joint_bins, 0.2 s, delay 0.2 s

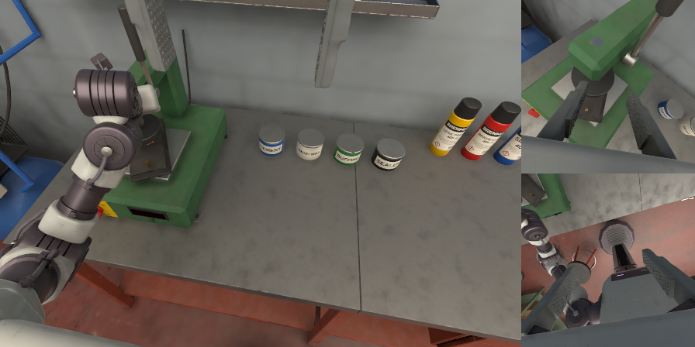R joints 170 -2 -112 92 -51 79 -163, 306 61 1506, 0 0 -100, 0 -100 0, 104. L joints 29 33 -16 120 32 -106 13, 586 383 1190, 64 34 -69, 47 -88 0, 60. Torso joints 900. Camera 130 16 1605, 61 11 -79, 18 -98 0

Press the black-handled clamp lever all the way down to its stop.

128 128 127 128 128 128 128 255 153 125 122 112 120 135 130 98 128
